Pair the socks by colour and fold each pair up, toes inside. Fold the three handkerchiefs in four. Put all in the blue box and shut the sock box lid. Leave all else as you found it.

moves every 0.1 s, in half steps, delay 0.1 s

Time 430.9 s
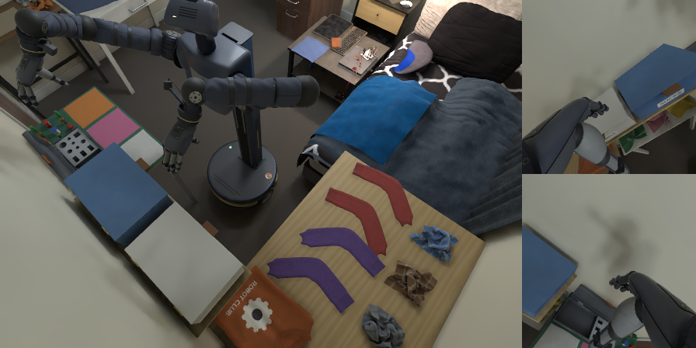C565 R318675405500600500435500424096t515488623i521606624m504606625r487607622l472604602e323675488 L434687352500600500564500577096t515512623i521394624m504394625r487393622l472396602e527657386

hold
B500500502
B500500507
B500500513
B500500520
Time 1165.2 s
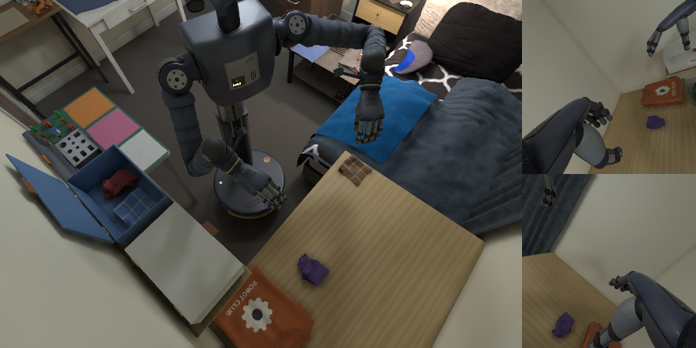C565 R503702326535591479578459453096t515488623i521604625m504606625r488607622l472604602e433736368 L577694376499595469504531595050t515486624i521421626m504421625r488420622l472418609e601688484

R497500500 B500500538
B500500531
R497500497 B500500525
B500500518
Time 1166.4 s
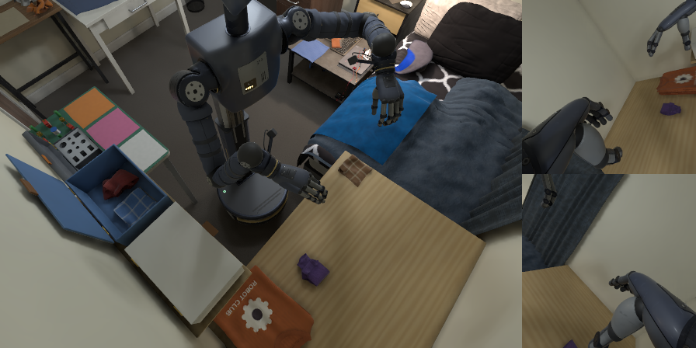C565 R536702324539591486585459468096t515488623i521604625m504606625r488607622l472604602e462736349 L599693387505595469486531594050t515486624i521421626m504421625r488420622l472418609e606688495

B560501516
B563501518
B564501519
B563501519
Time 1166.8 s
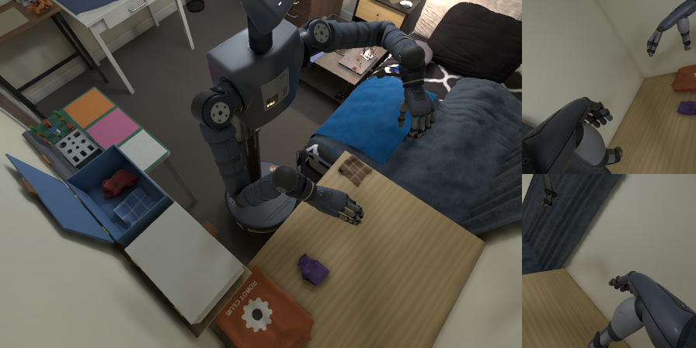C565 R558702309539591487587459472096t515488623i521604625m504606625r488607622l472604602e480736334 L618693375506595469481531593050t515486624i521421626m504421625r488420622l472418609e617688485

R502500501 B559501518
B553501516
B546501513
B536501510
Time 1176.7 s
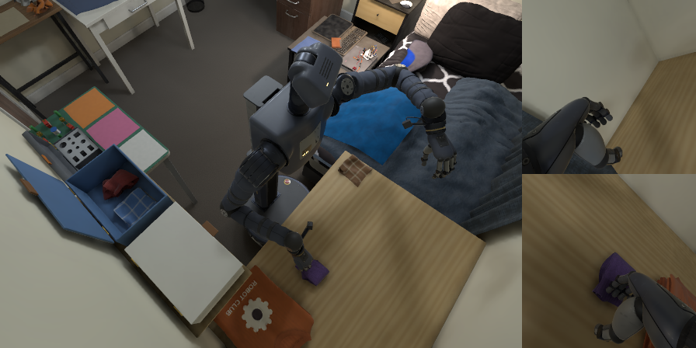C565 R533820298476595520573531439060t515509624i521584625m504584625r488585622l472587609e460781342 L649731359509595470474531591050t515486624i521421626m504421625r488420622l472418609e639726469

R488506511
R489506509
R492504506
R495492503
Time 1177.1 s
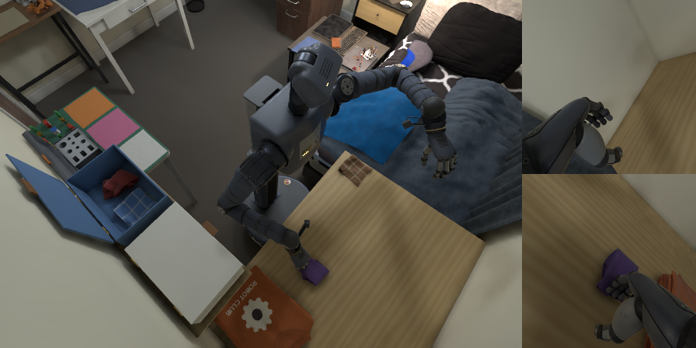C565 R531821300476595520573531439060t515509624i521584625m504584625r488585622l472587609e456780345 L649731359509595470474531591050t515486624i521421626m504421625r488420622l472418609e640726469

R497478500
R501468498
R504462498t500496500i500504500m500504500r500504500l500504500
R507464495497498497500t500488500i500513500m500512500r500512500l500511497
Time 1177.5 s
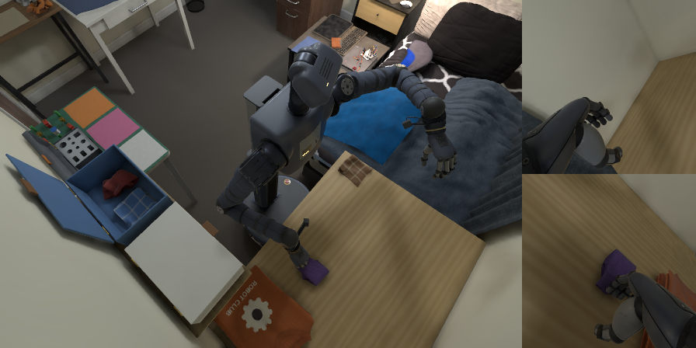C565 R530816300477595520573531439060t515509624i521584625m504584625r488585622l472587609e457780343 L649731359509595470474531591050t515486624i521421626m504421625r488420622l472418609e639726469

R511466494494494492500t501482499i500520499m500520500r500516500l500515494
R521470491494492489500t500476494i500523494m500523496r500523496l500519490
R528476489491494489500t500479492i500519492m500516495l501514491
R528482489492494491500m500513494r500512495
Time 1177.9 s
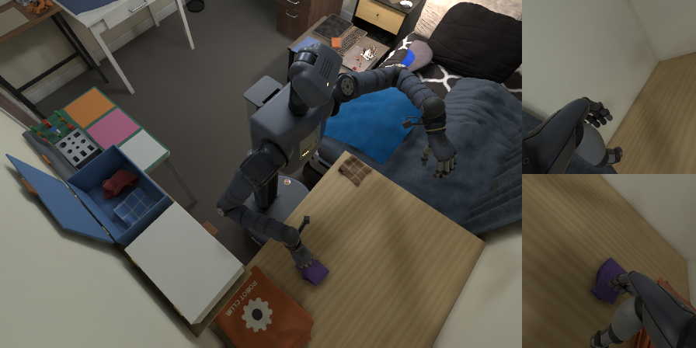C565 R534809298482597515577523441096t515486622i521608622m504608623r488608620l472606601e458780341 L649731359509595470474531591050t515486624i521421626m504421625r488420622l472418609e639726469

R523488491494494492500r500507496l500504497
R514494493l499504497
hold
Rl499504497
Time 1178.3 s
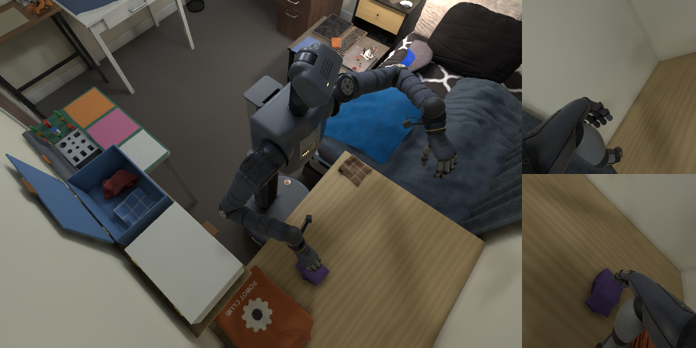C565 R538807297486598510580518442096t515477617i521617618m504617619r488617616l473611598e459781340 L649731359509595470474531591050t515486624i521421626m504421625r488420622l472418609e639726469

hold
R500500500
R500502500500498500500
R500504497500492503500e507502501
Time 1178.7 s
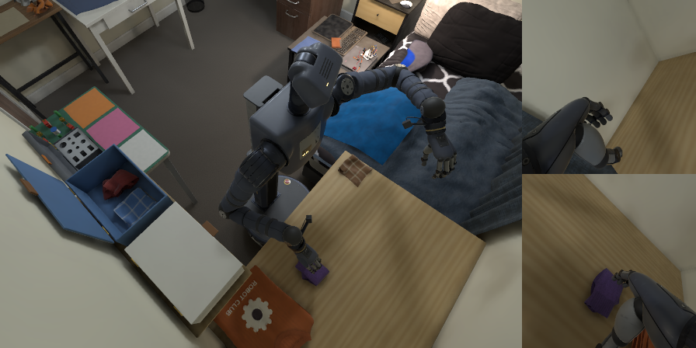C565 R538807297486598510580518442096t515477617i521617617m504618619r488618615l472614595e459781340 L649731359509595470474531591050t515486624i521421626m504421625r488420622l472418609e639726469

R498508493502484504500e514506499
R501512490502478507500e518506492
R500516487503470508500e522506487
R500518484505462507500e526508485
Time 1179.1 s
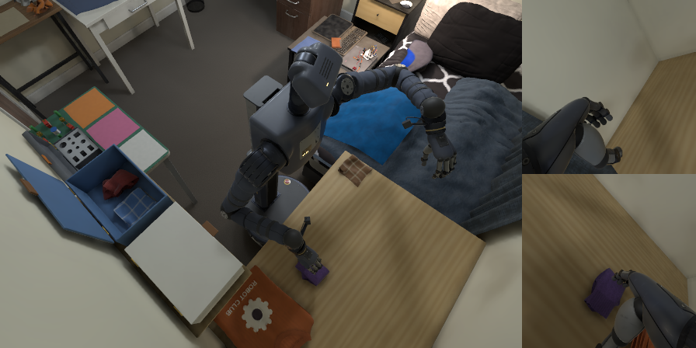C565 R538808295481598509585521451096t515477617i521617617m504618619r488618615l472615595e461782339 L649731359509595470474531591050t515486624i521421626m504421625r488420622l472418609e639726469

R502518483505454507500e530510484
R506516481505450504500e534508479
R508512478506446500500e535506477
R511510478505442494500e537506479
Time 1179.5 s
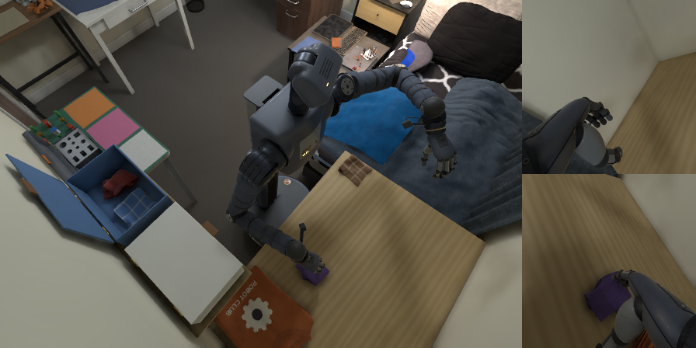C565 R538812291474596505595526483096t515477617i521617617m504618619r488618615l472615595e468783335 L649731359509595470474531591050t515486624i521421626m504421625r488420622l472418609e639725469

R514506478505442488500e537506479
R517504480503444484500e537504479
R518500482503446481500e535502480
R520496483503450479500e533502481
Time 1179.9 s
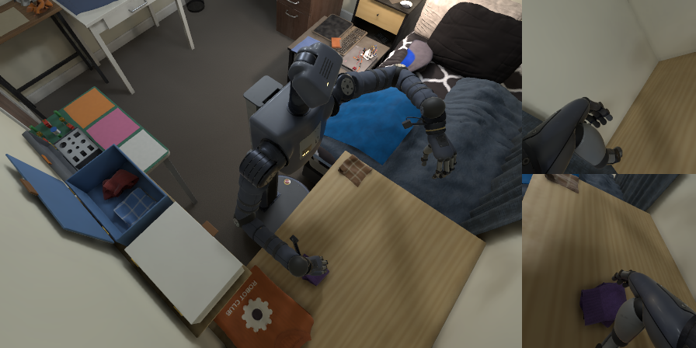C565 R542814286481598499595519526096t515477617i521617617m504618619r488618615l472615595e476785330 L649731359509595470474531591050t515486624i521421626m504421625r488420622l472418609e639725469

R519494484501458477500e528502482
R518494489500464479500e523500485
R515494492499472483500e519498490
R511496494499480486500e515498492
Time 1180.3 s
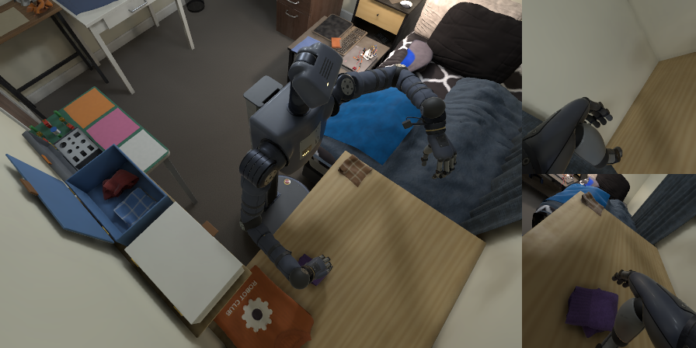C565 R547813283500600496581502558096t515477617i521617617m504618619r488618615l472615595e483785326 L649731359509595470474531591050t515486624i521421626m504421625r488420622l472418609e639725469

R507498495499488492500e507500495
hold
hold
hold
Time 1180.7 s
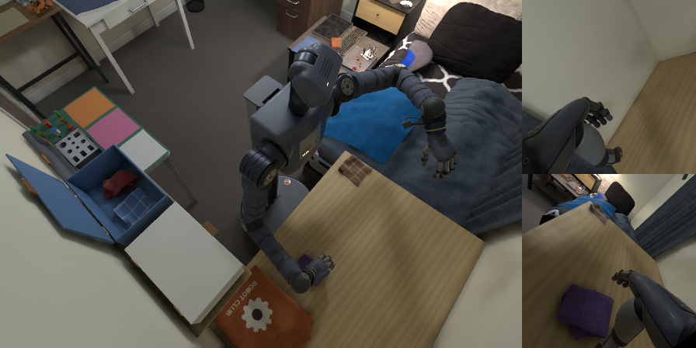C565 R549812282506600496577498564096t515477617i521617617m504618619r488618615l472615595e484785325 L649731359509595470474531591050t515486624i521421626m504421625r488420622l472418609e639725469

hold
R500510500t500499499i500501499m500501499r500501499l500501499
R503522500502500501500e488496492
R503532500503500503500e482494487
R501538498503498503500e489496491
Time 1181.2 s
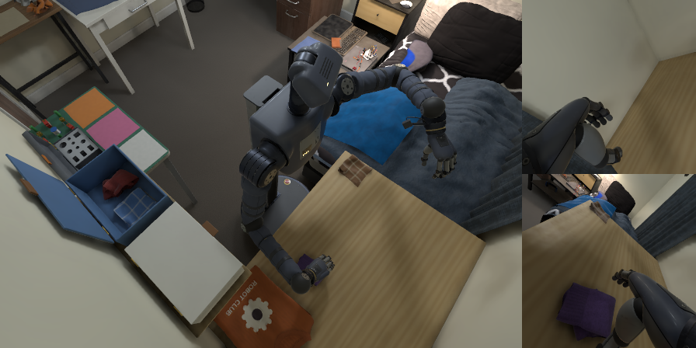C565 R549816282504600497577499564096t515476616i521618617m504619618r488618614l472614595e482784324 L649731359509595470474531591050t515486624i521421626m504421625r488420622l472418609e639725469

R501542498503498503500
R504544498503500503500
R506544500503500503500
R503540500503498503500
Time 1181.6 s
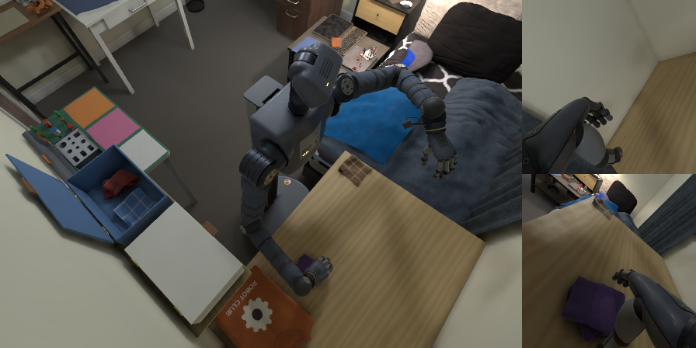C565 R549825282502600499576499565096t515476616i521618617m504619618r488618614l472614595e482784323 L649731359509595470474531591050t515486624i521421626m504421625r488420622l472418609e639726469

R501532498
R501526498502500501500t500501501i500497502m500497502r500497502l500499501
Rt500503502i500501500m501500500
Rt500505503i500499501m500499501r500496503l500497503
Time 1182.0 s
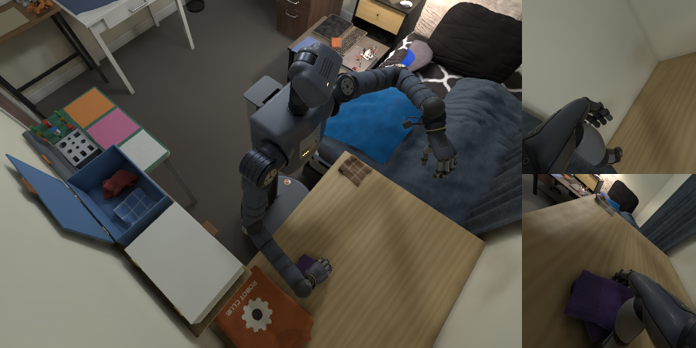C565 R550832282501600501576499565096t515477616i521616617m504617619r488617615l472614595e484784322 L649731359509595470474531591050t515486624i521421626m504421625r488420622l472418609e639726469

R500498500t500504502i500496503m500495503r500497502l500497503
R500496500t500503502m500495503r500495503l500496503
R500496500i500494503m500495503l500496503
R500496500t500505504i500494504m500495503r500495503l499495503
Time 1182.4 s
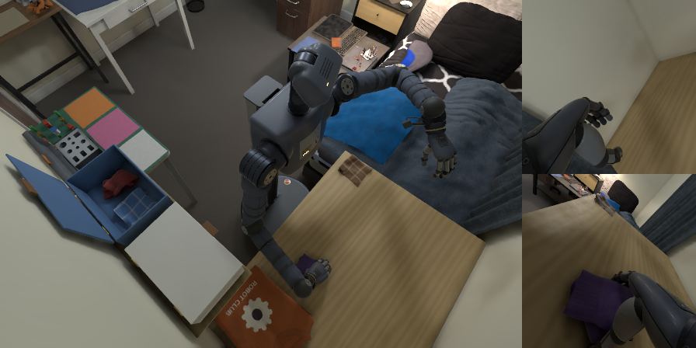C565 R550831282501600501576499565096t515481619i521612621m504613621r488611619l472608600e484784322 L649731359509595470474531591050t515486624i521421626m504421625r488420622l472418609e639726469

R500496500t500506504i500495503m500495503r500496502
R500496500i500495503m500495503r500495502l500496502
Rt500506502i500494502m500495502r500495501l500499501
R498498499m500494501
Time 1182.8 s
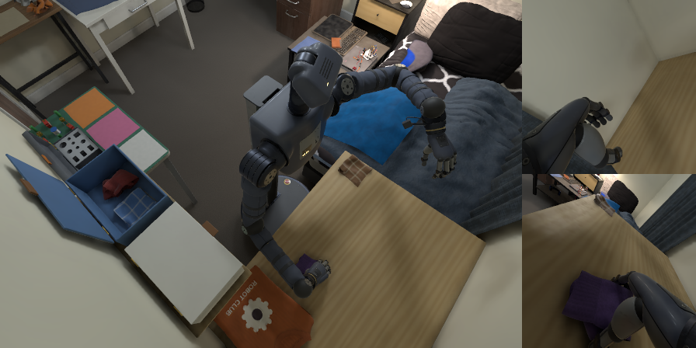C565 R550830282501600501576499565096t515487623i521605625m504608625r488605622l472603603e484784322 L649731359509595470474531591050t515486624i521421626m504421625r488420622l472418609e639726469

Rt500506502m500498500r500496500l500497502
R500500500t500511503i500499501m500498501
Rt500515503i500497501m500497501r500497500
Rt501515503i500495501m500494501r500496500l500497502
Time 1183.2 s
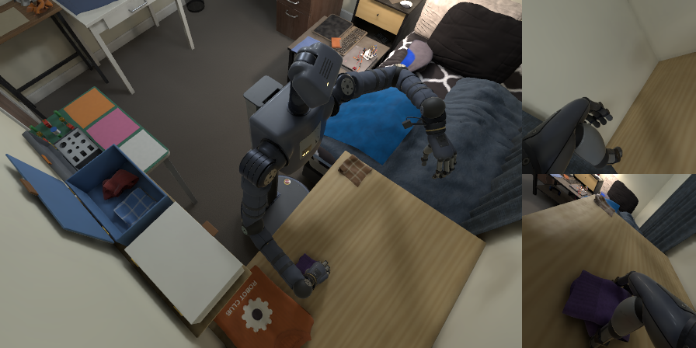C565 R550830282501600501576499565092t515495625i521599626m504605625r488601622l472601604e484784322 L649731359509595470474531591050t515486624i521421626m504421625r488420622l472418609e639726469

R500500500
Ri500497501
Rt500506500i500498500r500499500l500499501
hold
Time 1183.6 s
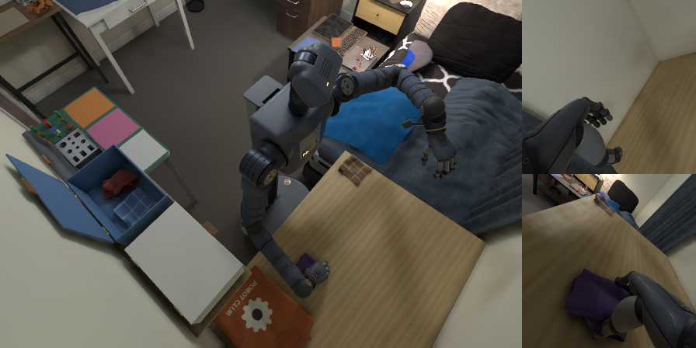C565 R550830281501600501576499565078t515504627i521595627m504599626r488598622l472598606e484784322 L649731359509595470474531591050t515486624i521421626m504421625r488420622l472418609e639726469

Rm500499499r500499500
Rt500506500i500498500m500498499r500498500l500499500
Rm500498500r500497500
Rt501506500i500497500m500498500
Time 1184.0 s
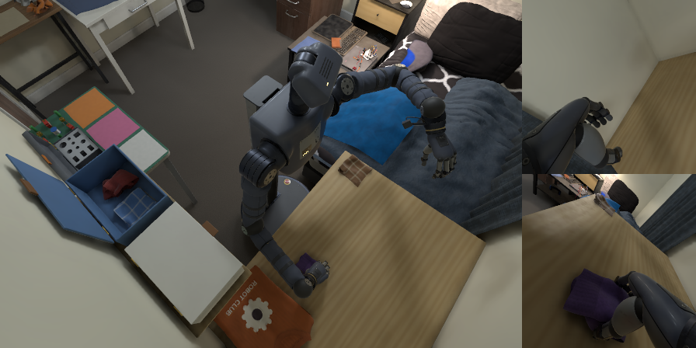C565 R550830281501600501576499565074t515505626i521592627m504597625r488596621l473593608e484784322 L649731359509595470474531591050t515486624i521421626m504421625r488420622l472418609e639726469

Rt501506500m500498500r500498500l500501500
Rm500498500
R500502503t500506500i500498500m500498500r500498500
Rt500506500m500498500
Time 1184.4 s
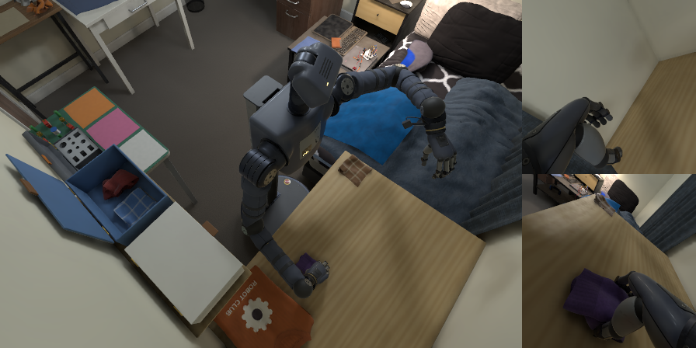C565 R550829282501600500576499565068t515508626i521589627m504594625r488593621l473594607e484784322 L649731359509595470474531591050t515486624i521421626m504421625r488420622l472418609e639726469

Rt500506500r500498500l500499500
Rt501506499i500498499m500498500r499498500l500498501
hold
R502504501t501506499i500497499m500497500r500497500l500498501
Rt500508499i500495500m500494500r500494500l500495501
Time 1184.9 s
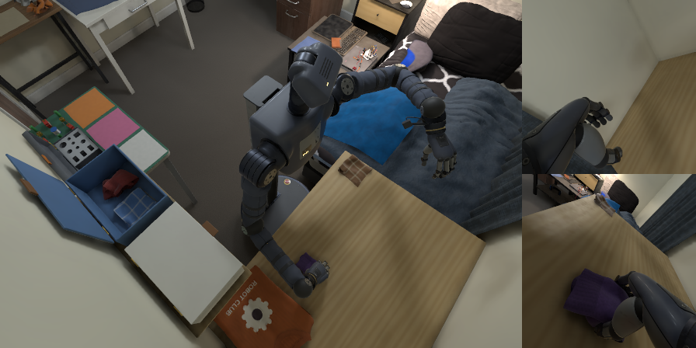C565 R550830282501600501576499565063t515512625i521587626m504593625r487591621l472593608e484784322 L649731359509595470474531591050t515486624i521421626m504421625r488420622l472418609e639726469

Rt500509499i500494500m500494500r500493500l500494501
Rt500510498i500493499m500493499r500493500l500493500
Rt501510498i500492499m500493499r500493500l500493500
Rt501511498i500492499m500492499r500492500l500493500
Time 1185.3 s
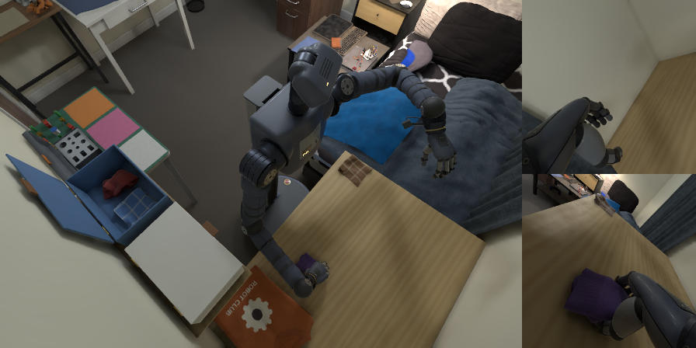C565 R550830282501600501576499565048t515519624i521580625m504585625r487583621l473584609e484784322 L649731359509595470474531591050t515486624i521421626m504421625r488420622l472418609e639726469

Rt500509499i500492499m500493500r500492500l500494500
Rt500508499i500493499m500494500r500493500l500494500
Rt500507499i500493499m500494500r500494500l500494500
Rt500507499i500494500m500495500r500494500l500495500
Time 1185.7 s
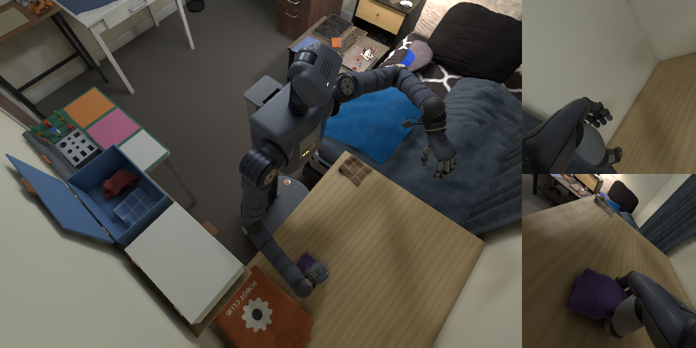C565 R550830282501600501576499565030t516528623i521572624m504575625r487574622l473575609e484784322 L649731359509595470474531591050t515486624i521421626m504421625r488420622l472418609e639726469

Rt500507499i500494500m500496500r500495500l500496500
Rt500507499i500494500m500496500r500495500l500496500
Rt500507499i500493499m500496500r500496500l500496500
Rt500507498m500496499r500495500l500496500
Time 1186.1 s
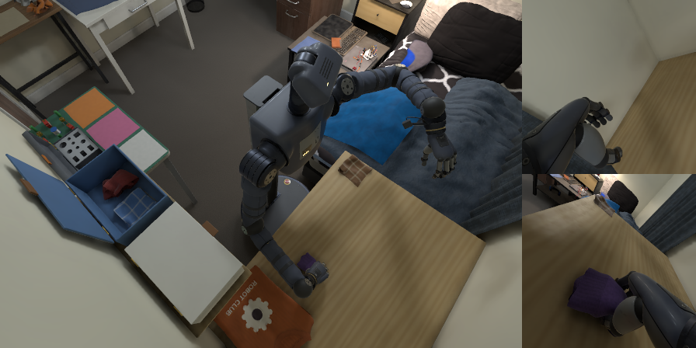C565 R550830282501600501576499565023t516531623i521569625m504571625r487569622l472570609e484784322 L649731359509595470474531591050t515486624i521421626m504421625r488420622l472418609e639726469

Rt500508498i500493498m500496499l500496500
Ri500493499r500496500
hold
Rt500508498m500498500l500499500
Ri500494499m500497500r500498500l500498500
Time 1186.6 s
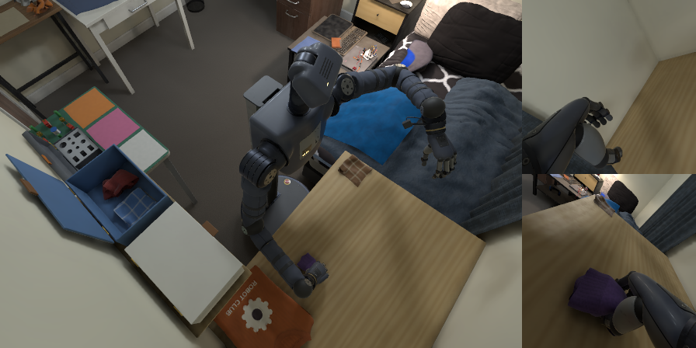C565 R550830282501600501576499565018t517533623i521566625m504566624r487564622l472565609e484784322 L649731359509595470474531591050t515486624i521421626m504421625r488420622l472418609e639726469

R500500500t500509498i500493499
R498498499r500497499
R498496499t500509497i500492498m500497499l500498500
R500494500t500510497r501497500
R502492501
R500492500
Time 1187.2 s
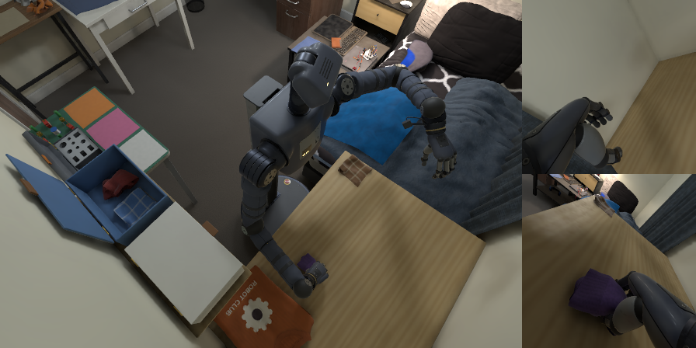C565 R550829282501600501576499565017t517533623i521565625m504565624r487563622l472563609e484784322 L649731359509595470474531591050t515486624i521421626m504421625r488420622l472418609e639726469

R500490500
R502486501
R502480501500502500500
R502476501500504500500l500499500
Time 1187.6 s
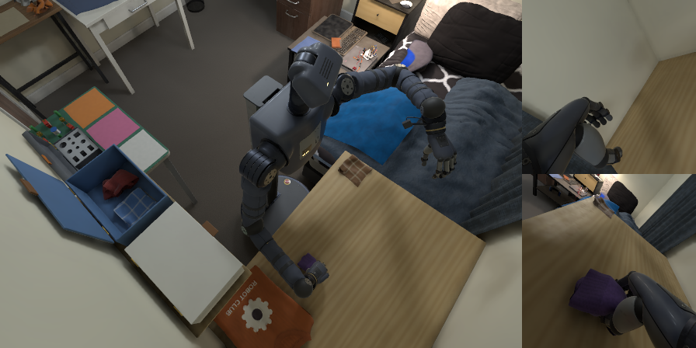C565 R550827282501600501576499565017t517533623i521565625m504565624r488562622l472563609e484783322 L649731359509595470474531591050t515486624i521421626m504421625r488420622l472418609e639726469

R503474503t500509498m500498500
R507472504501504498500
R509470505501508498500e509504508
R509470505501510498500t499508498r500498499
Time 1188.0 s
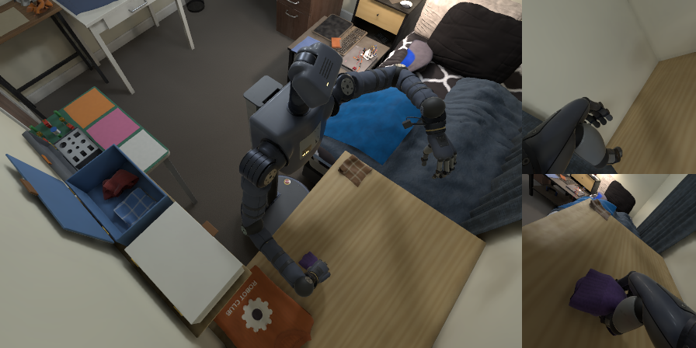C565 R551821282501600501578498563017t517533623i521565625m504565625r488562622l472563609e484783322 L649731359509595470474531591050t515486624i521421626m504421625r488420622l472418609e639726469

R510470506501510498500t499507498i500494499l500499500
R510470506503512497500t499505499i500495499
R512470508503512497500m500499500
R513472509501510498500t499504499i500496499r500498500
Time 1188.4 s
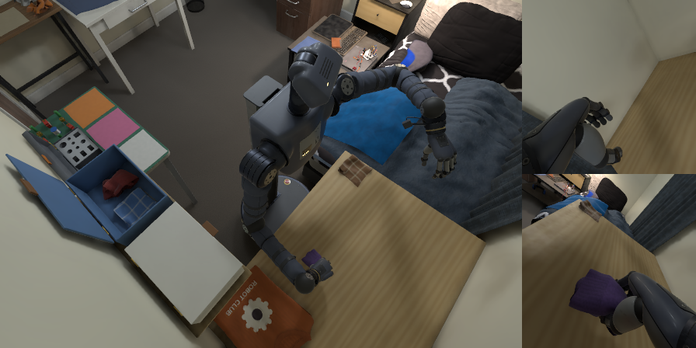C565 R553814284503600502582496557018t516532624i521565626m504565625r488561622l472562609e485784324 L649731359509595470474531591050t515486624i521421626m504421625r488420622l472418609e639726469

R513474509501510498500t499503499
R513478509503510497500t500502499i500497499l500499500
R512482508503508497500t500502500
R510484506501506498500
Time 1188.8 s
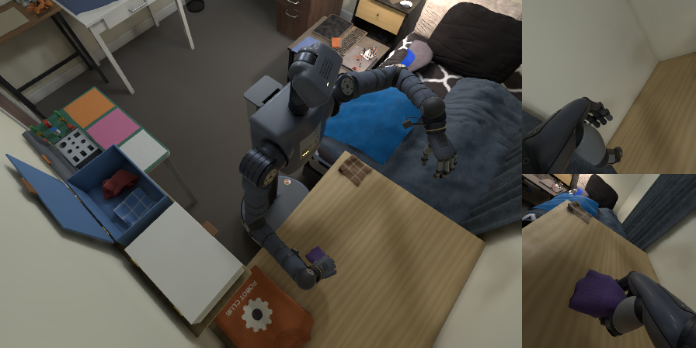C565 R556809286505600503586494550020t515530624i521565625m504565625r487561622l472562609e487785326 L649731359509595470474531591050t515486624i521421626m504421625r488420622l472418609e639726469

R509488505500504500500t500506499i500497500
R504496501500502500500
Rt500505499
R500500500t500504499
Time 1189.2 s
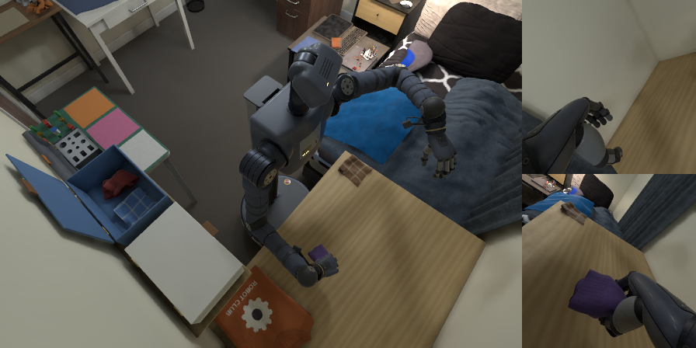C565 R558806287506600504588493547020t516529624i521565626m504565625r487561622l472561609e488785326 L649731359509595470474531591050t515486624i521421626m504421625r488420622l472418609e639726469

Rt500503499r500498499
Ri500498499
Rt500503499 Le500510494
Le499526486
Le497538479
Rt500507499i500496499 Le497542473
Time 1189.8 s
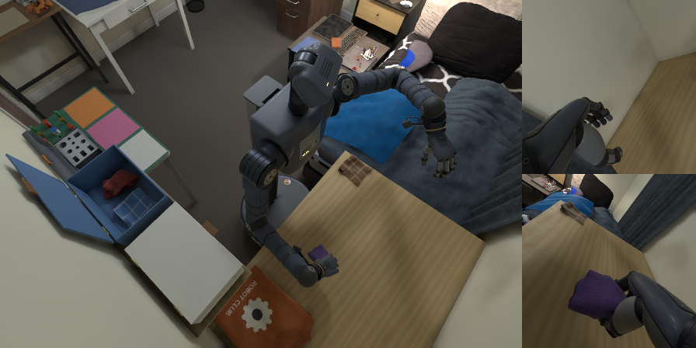C565 R558806287506600503588493547021t516528624i521565625m504564625r487560622l472561609e488785326 L649731359508595470474531591050t515486624i521421626m504421625r488420622l472418609e639728468

Rt500509499i500495499m500499500 Le495544472
R503496500498502499500 L498508506500502500500
R506488500500506497500t500506499i500496499 L497514513500504500500e488512516
R509482502501506498500t500504499r500498500l500499500e492498493 L496518523500506500500
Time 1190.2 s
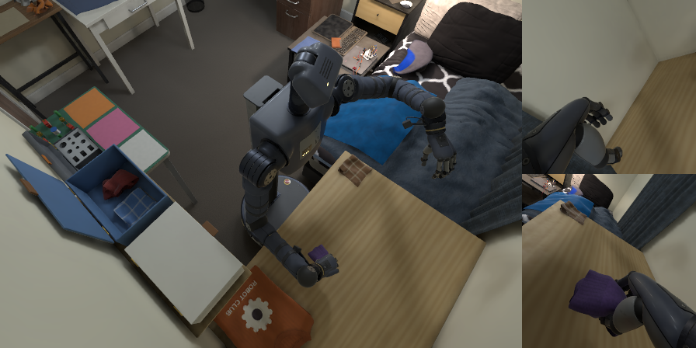C565 R558806286506600503588493547019t516530625i521564625m504564625r487560622l472561609e488785327 L649732359508595470475531591050t515486624i521421626m504421625r488420622l472418609e638736464

R510480503503506497500i500497499e489496488 L493522526500506500500
R510480501501508496500t500503499e497498495 L493526526498508499500
R511478502501510496500i500498500 L492530528498508499500
R514474502501510496500t500503499 L494532532500508500500
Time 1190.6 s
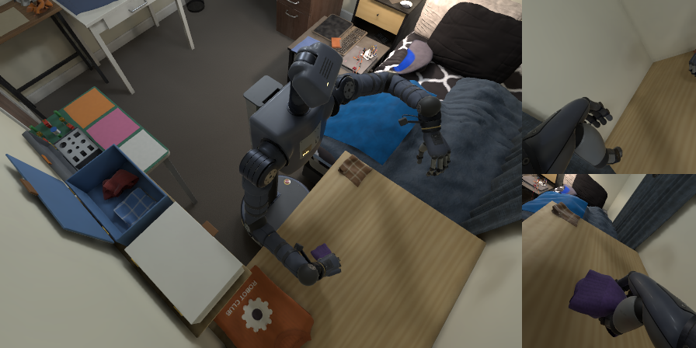C565 R561802287509600504591490541020t515529625i521564625m504564625r487560622l472561609e487785326 L647737365507595469480532593050t515486624i521421626m504421625r488420622l472418609e632735475

R516472500501510496500 L494536534500510500500
R517472502501510496500 L493538536499512502500
R517470502501510496500e504500495 L490538536499512502500
R517468502502512494500t500503500e493496486 L489540538498512499500e460512537
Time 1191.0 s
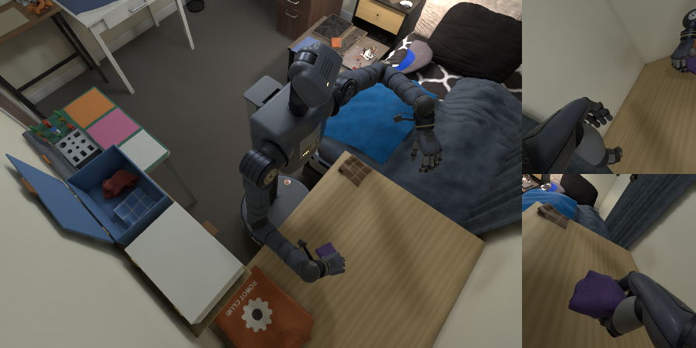C565 R564796287512599504593487535021t515528624i521565626m504564625r487560622l472561609e490785326 L646744372504595468486533594050t515486624i521421626m504421625r488420622l472418609e627732484

R517466502502512494500e498496487 L487542539498512499500
R519466503502512494500 L488546542500512500500
R521464503502514494500 L488548542500512500500
R520462501502514494500 L488548542500512500500
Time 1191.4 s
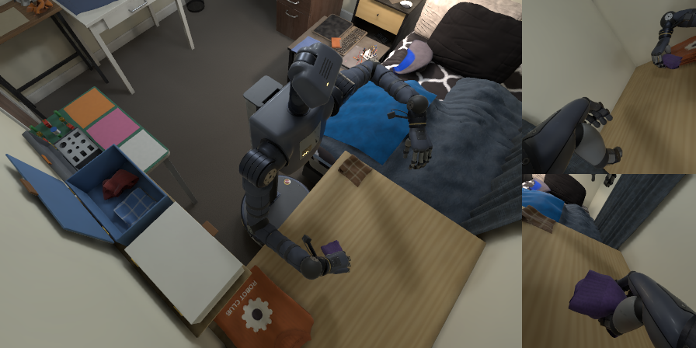C565 R568789287517599504595483526022t515528625i521565626m504564625r487559622l472561609e490785324 L643753381502594466495534594050t515486624i521421626m504421625r488420622l472418609e617738491

R520460501501512496500e512496492 L486548544500514500500
R521460500500514494500e503494481 L485550542499514502500
R521460500501514493500e504496483 L483550541499514502500
R521460503501514493500 L482550542497516500500
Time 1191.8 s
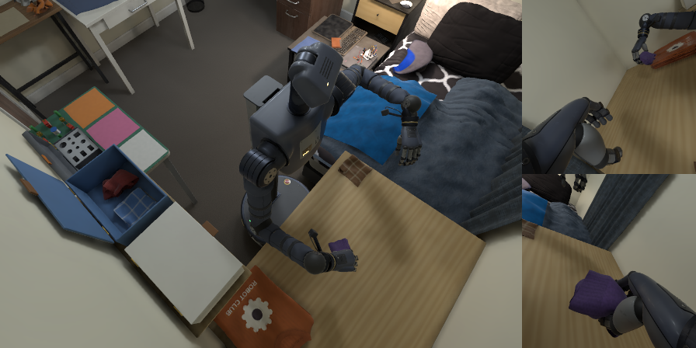C565 R574779288521598503597478514022t515528625i521564626m504564625r487559622l472561609e493784321 L640766391498593465505536593050t515486624i521421626m504421625r488420622l472418609e602749495

R524458502500514494500 L482550545497516500500
R526458501500514494500 L482552545496514502500
R524458500500514494500e519492487 L481550544496514502500
R521458500501514493500e508490478 L480550541497516500500
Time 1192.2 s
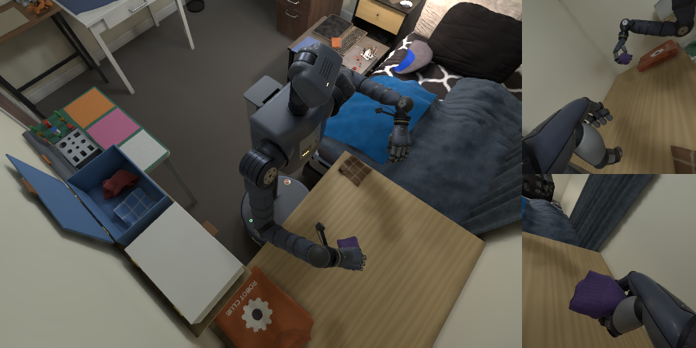C565 R579770288526597500596474504022t515528625i521564626m504564625r487559622l472561609e498783319 L635777401493592462516539591050t515486624i521421626m504421625r488420622l472418609e590755496

R521458500501514493500e511490478 L479550540497516500500
R521460500500514494500e525492487 L480550538497514503500
R523458501500514494500 L483550538497514503500
R521460503500512494500e521490484 L484550537497514500500
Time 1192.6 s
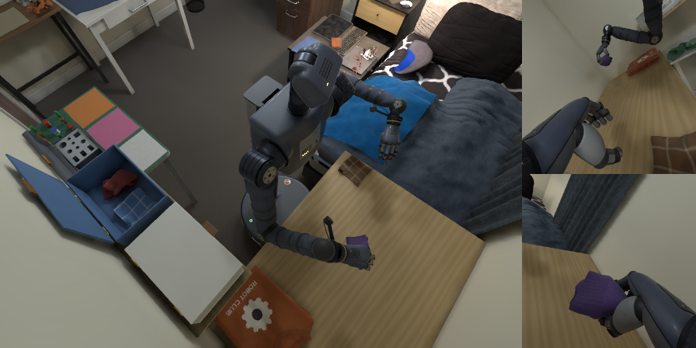C565 R584762288530595498595470495021t515528625i521564626m504564625r487559622l472561609e501781316 L631786409489591460524541588050t515486624i521421626m504421625r488420622l472418609e585756496

R519464503500512494500e508486472 L485548532497512500500
R516464500500512494500e511486475 L485546529497512500500
R514466499500510494500 L487546528496512502500
R514466502500510497500 L489546525497512503500
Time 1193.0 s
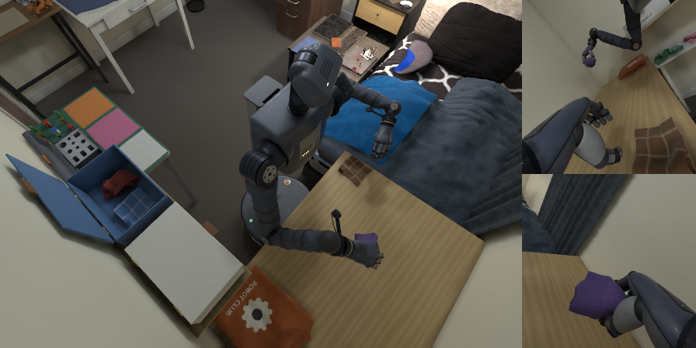C565 R588754288533594495593466486021t515528625i521564626m504564625r487559622l472561609e505779311 L628797416484590459533544584050t515486624i521421626m504421625r488420622l472418609e581758496

R515468505500510497500 L492544522497510503500
R513472503500508497500 L493542520496510502500
R511474502500506497500 L492540519496510502500
R510474501498506499500 L491536516499508502500
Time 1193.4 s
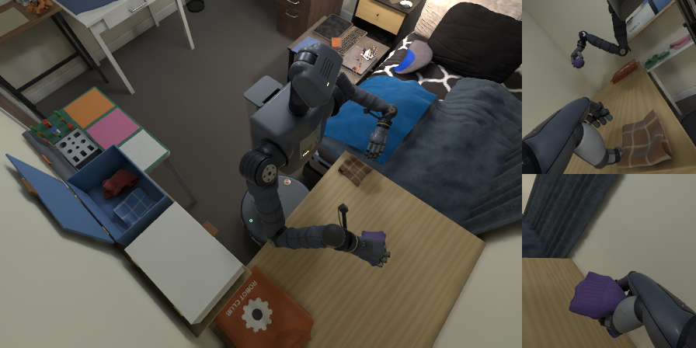C565 R591747288535593492591464480021t515528625i521564626m504564625r487559622l472561609e511776309 L625807421479588457539547579050t515486624i521421626m504421625r488420622l472418609e581760494

R507476501498508499500e512486484 L493532515499506502500
R506480502500506497500e501486480 L495528512497506500500
R506484502501504498500e500486479 L495526509497506500500
R503490500e502490486 L498516506
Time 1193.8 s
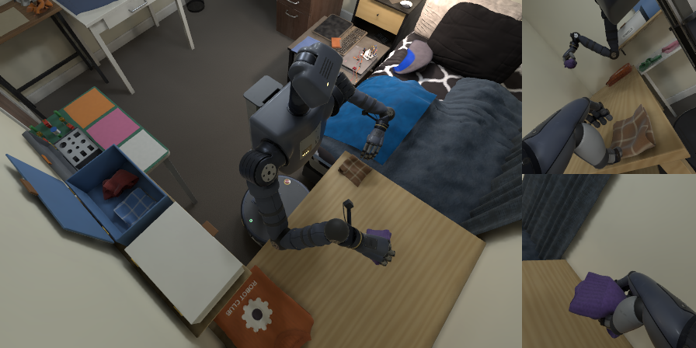C565 R593742289536593490589463476021t515528625i521564626m504564625r487559622l472561609e514773306 L624814424476587456542550576050t515486624i521421626m504421625r488420622l472418609e581762492

R501496498
L500500500
hold
hold
hold
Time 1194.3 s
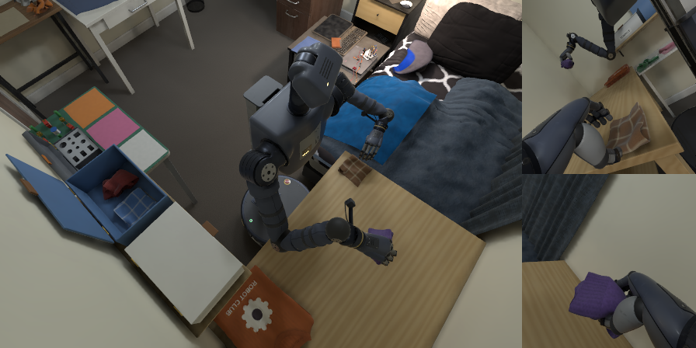C565 R594740289536593490589463475021t515528625i521564626m504564625r487559622l472561609e514772304 L623816425475587456544550575050t515486624i521421626m504421625r488420622l472418609e582762492

hold
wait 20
L501506498499500502500t500503500i500497500m500497500r500497500l500497500
L503514497
L503520497497500503500
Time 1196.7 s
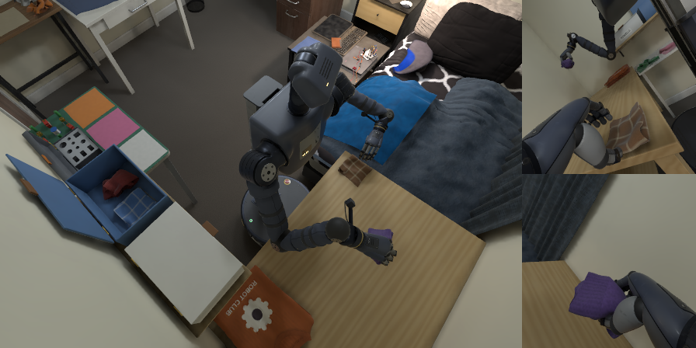C565 R594740289536593490589463475021t515528625i521564626m504564625r487559622l472561609e514772304 L624817425475586456543551575053t515487624i521419626m504419625r488418622l472416609e582763491

L503524497496500502500
L504528495495500503500
L503530497495500503500
L503532497495500503500
